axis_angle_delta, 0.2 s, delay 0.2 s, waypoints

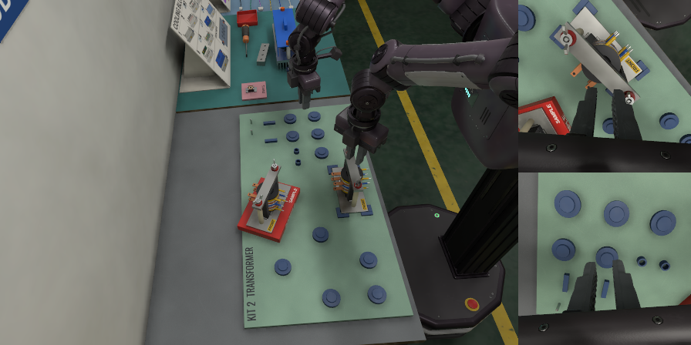R 485 -228 926, 0 0 -100, -28 96 0, 16. L 389 16 953, 0 -1 -100, -66 75 -1, 16. Base. Camera 588 587 1659, 4 -61 -79, -100 4 -9

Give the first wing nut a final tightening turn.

right position: 0.0 0.0 0.0; rotation: -0.49 -0.16 0.86 0.3
left position: 0.7 9.1 -0.8; rotation: 0.12 0.28 -0.95 0.8
base: 0.0 0.0 0.0
